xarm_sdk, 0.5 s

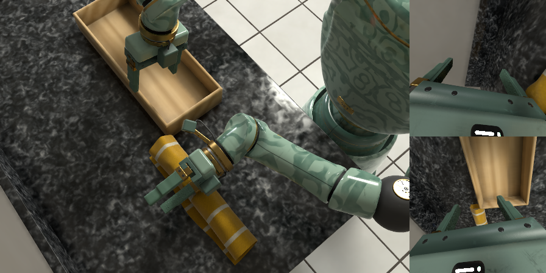R 593 -231 157, 21 0 -98, -98 -1 -21, 84. L 726 -15 112, 98 1 -17, -17 0 -98, 108. Base. Camera 768 187 873, -23 -32 -92, -81 59 0
right.set_servo_cartesian([592.9, -230.6, 157.5, -167.9, 0.1, -89.3])
right.set_gripper_position(649)
left.set_servo_cartesian([726.1, -15.1, 111.9, -99.9, -0.1, -89.6])
left.set_gripper_position(838)
base.move(0.0, 0.0, 0.0)

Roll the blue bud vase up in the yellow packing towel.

right.set_servo_cartesian([593.8, -230.9, 157.0, -167.9, 0.1, -89.3])
left.set_servo_cartesian([735.7, -16.3, 122.8, -99.3, 0.0, -89.7])
left.set_gripper_position(850)
base.move(0.1, 0.0, 0.0)
